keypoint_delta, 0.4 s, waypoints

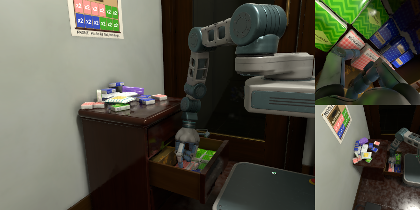R 104 479 896, -14 96 -24, -50 -28 -82, 63, tips 0 -41 158, -23 0 97, 0 41 158, 15 0 129. Base. Camera 793, -1 23 97, 100 4 0

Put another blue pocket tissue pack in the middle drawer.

R497500495497499495502501503t500501500i499500501m500500500r503500497 B500500500
